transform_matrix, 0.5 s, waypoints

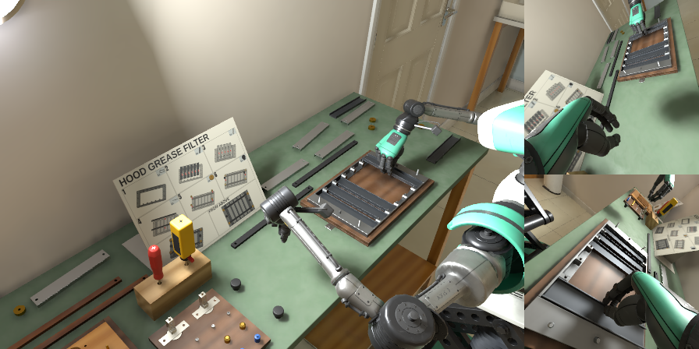R 489 -156 43, 2 -9 -100, 6 99 -8, 0, tips 15 40 125, 24 53 126, 6 54 125, -10 44 56, -22 42 51. L 471 405 155, 0 0 -100, -63 78 0, 8, tips 15 -35 124, 24 -58 125, 6 -59 125, -10 -40 66, -22 -39 59. Base. Camera -43 1034 991, 54 -57 -62, -72 -69 1
right matrix: -0.998 0.058 0.022 0.489 0.056 0.995 -0.085 -0.156 -0.026 -0.084 -0.996 0.043; gripper: 0.000; thumb: 0.015 0.040 0.125; index: 0.024 0.053 0.126; middle: 0.006 0.054 0.125; ring: -0.010 0.044 0.056; little: -0.022 0.042 0.051
left matrix: -0.777 -0.630 0.001 0.471 -0.630 0.777 0.005 0.405 -0.004 0.003 -1.000 0.155; gripper: 0.008; thumb: 0.015 -0.035 0.124; index: 0.024 -0.058 0.125; middle: 0.006 -0.059 0.125; ring: -0.010 -0.040 0.066; little: -0.022 -0.039 0.059
base: 0.000 0.000 0.000

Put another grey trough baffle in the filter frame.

right matrix: -0.998 0.057 0.022 0.489 0.055 0.995 -0.086 -0.157 -0.027 -0.085 -0.996 0.030; thumb: 0.016 0.050 0.122; index: 0.023 0.048 0.124; middle: 0.006 0.050 0.124
left index: 0.024 -0.058 0.126; little: -0.021 -0.039 0.059
